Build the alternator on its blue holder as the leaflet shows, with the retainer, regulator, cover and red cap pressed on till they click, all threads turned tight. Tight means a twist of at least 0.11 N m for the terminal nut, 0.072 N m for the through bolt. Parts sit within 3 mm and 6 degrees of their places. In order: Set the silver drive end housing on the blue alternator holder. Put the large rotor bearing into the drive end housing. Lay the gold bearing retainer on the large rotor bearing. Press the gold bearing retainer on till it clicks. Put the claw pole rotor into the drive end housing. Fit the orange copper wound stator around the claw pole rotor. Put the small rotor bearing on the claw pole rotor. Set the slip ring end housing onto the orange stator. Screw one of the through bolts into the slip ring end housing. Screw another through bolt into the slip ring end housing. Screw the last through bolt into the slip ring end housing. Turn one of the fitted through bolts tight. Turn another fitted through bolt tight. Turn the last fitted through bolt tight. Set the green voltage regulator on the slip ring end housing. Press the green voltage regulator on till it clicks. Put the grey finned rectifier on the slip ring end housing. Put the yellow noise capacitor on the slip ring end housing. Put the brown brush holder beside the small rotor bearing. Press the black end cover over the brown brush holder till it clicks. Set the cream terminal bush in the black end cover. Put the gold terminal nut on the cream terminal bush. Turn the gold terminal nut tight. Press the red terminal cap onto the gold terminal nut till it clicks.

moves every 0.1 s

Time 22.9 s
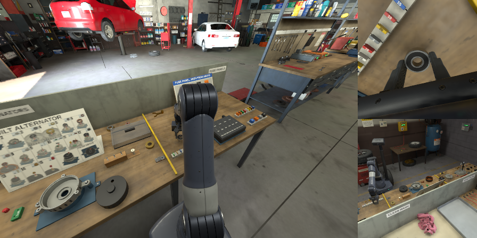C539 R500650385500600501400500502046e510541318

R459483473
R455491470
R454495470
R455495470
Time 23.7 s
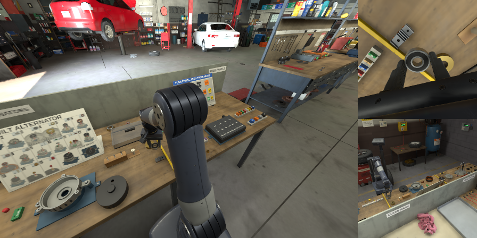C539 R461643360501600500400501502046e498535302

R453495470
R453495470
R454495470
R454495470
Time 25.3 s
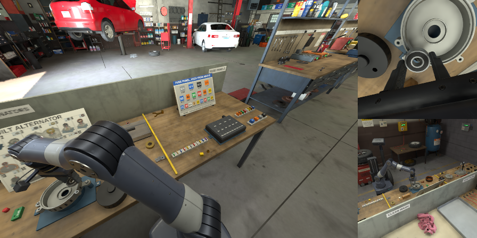C539 R379637309501600500400501501046e457553289

R470514480
R484522489
R494517496
R498508498
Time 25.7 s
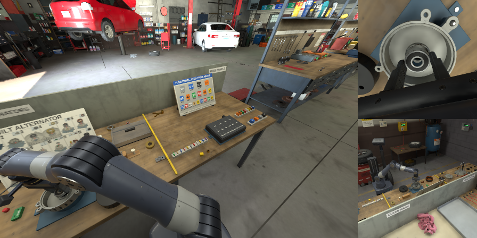C539 R370644303501600500400501501046e449560287

R500502499500500501500
hold
hold
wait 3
R502498501
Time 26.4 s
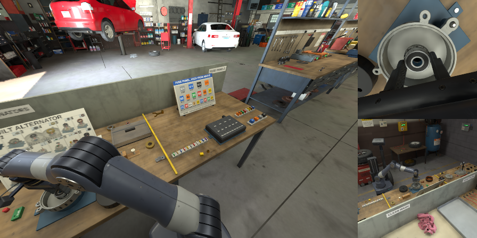C539 R370645303500600500400500501046e449561287

hold
hold
hold
R501500500
R502501500
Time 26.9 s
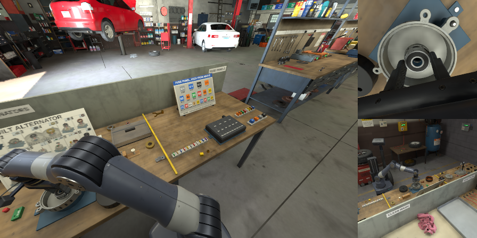C539 R370645303500600500400500501046e449560287

R502502500
R502503500
R501505500
R501505500
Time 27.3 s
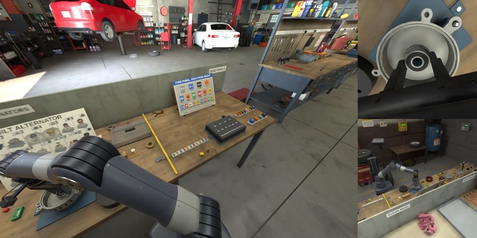C539 R370647303500600500400500501046e449561287

R501505500
hold
hold
R501501500500500500510
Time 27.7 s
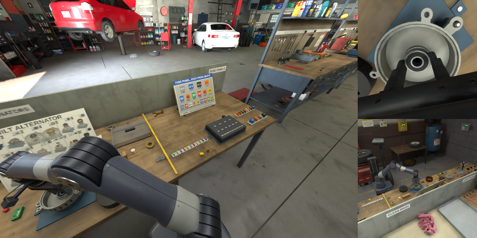C539 R370648303500600500400500501046e448561287

hold
R501500500
hold
hold
hold
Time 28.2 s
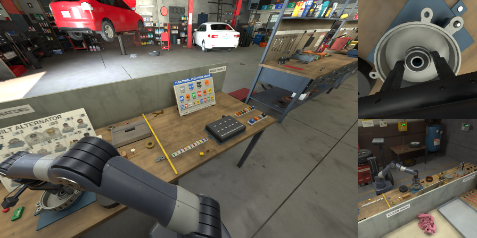C539 R370649303500600500400500501056e448561287

R503483502
R507469506500501500518
R520471518
R532484529500502500500
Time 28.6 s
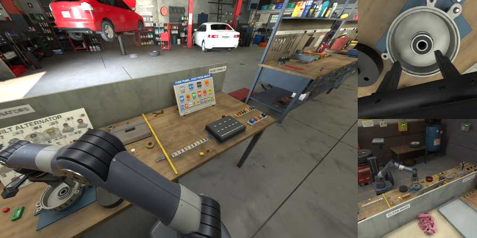C539 R376639308500600500400500503070e453556289

R538492536
R540497538500502500500
R541500538500502500500
R540500537500503499500
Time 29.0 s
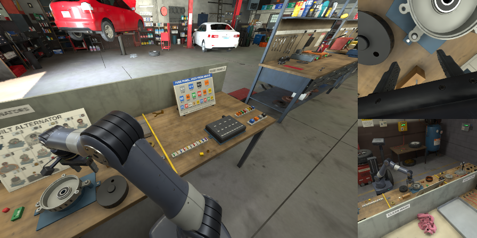C539 R393638325500600500400500506074e464548294

R540501538500503499500
R540502538500503500500
R540503537500503500500
R540503537500503500500
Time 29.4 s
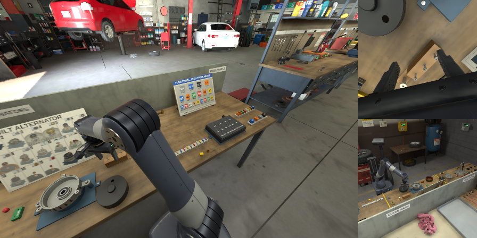C539 R410639341500600499401500511074e473544300

R540503538
R540503538500503500500
R541504538500503499500
R541505538501503499500
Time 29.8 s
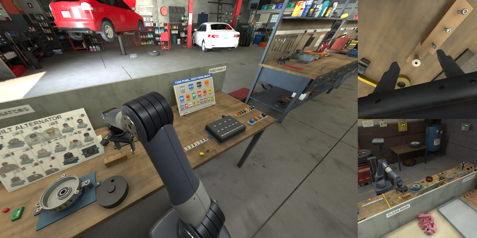C539 R427641357500600499401500514074e481543306

R540508537
R539511537500502500500
R539512537500503500500
R537514535
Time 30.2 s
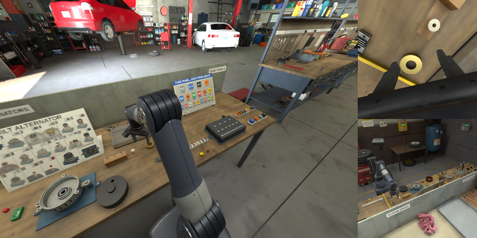C539 R444646373500600499402500518074e486544314

R527518525
R516522515500501499500
R508516506
R504509503
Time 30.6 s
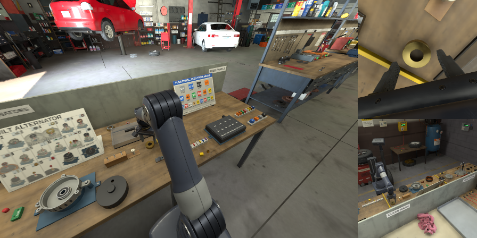C539 R450654379501600499402501519074e487548320

hold
hold
hold
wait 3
R500500498
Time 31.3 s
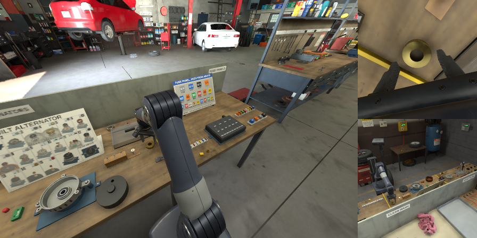C539 R450654379501600499402501519074e487548321

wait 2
R501499500
hold
R501503499501500501500
R501512498
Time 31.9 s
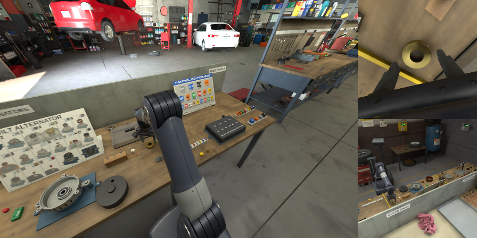C539 R450655379500600500402500519074e487548321

R502516498
R502514499
R501508500
hold
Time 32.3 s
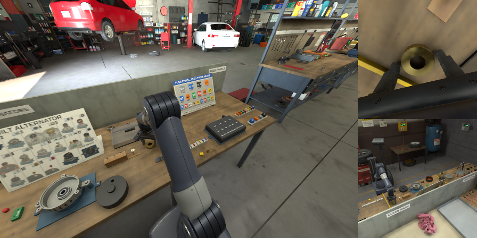C539 R451661379500600500402500519074e486550323

R500501499
R501500499501500500460
R501499500501500500460
R500499500500500500460
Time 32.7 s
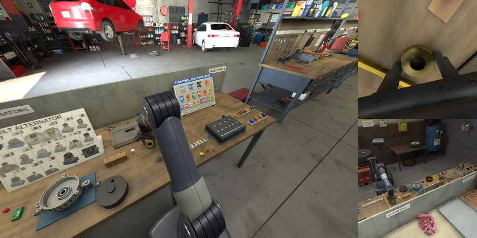C539 R451661379500600501402500519060e486550323

R501499500500500500460
R501499499500500500490
R501499499500500500490
R500500500500500500490
hold
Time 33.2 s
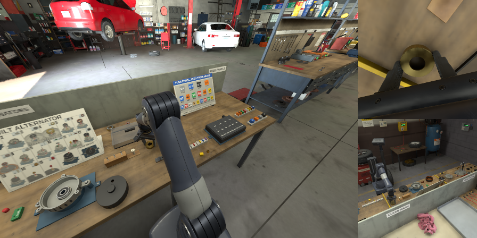C539 R451661379500600500402500519059e486550323

hold
R501499499
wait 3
R500482499
R498466497
R488462487
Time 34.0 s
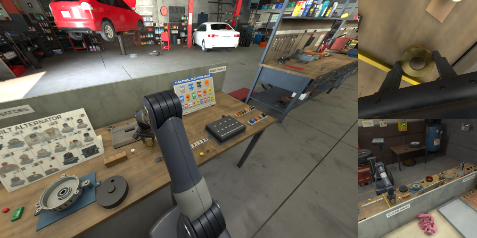C539 R450654378500600501402500519059e487547319

R476468476
R467476467
R463484463
R462489462
